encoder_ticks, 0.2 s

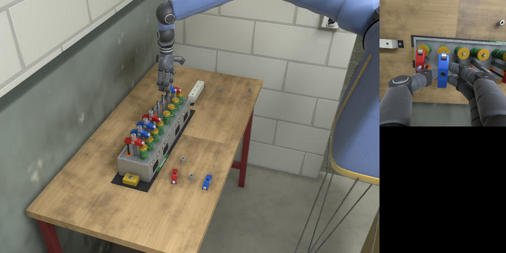R joints 97 33 -114 75 -72 11 41, 917 -294 214, 0 1 -100, -4 100 1, 18, tips 0 -21 176, 15 20 177, -15 20 177. Torso joints 900. Base. Camera 251 1156 1162, 29 -75 -60, -93 -36 0
3153,2418,750,2900,1232,2174,2510,18,0,-21,176,15,20,177,-15,20,177,900,0,0,2048

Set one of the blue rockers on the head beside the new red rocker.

3149,2418,750,2899,1235,2172,2510,3,0,-14,173,15,13,176,-15,15,176,900,0,0,2048
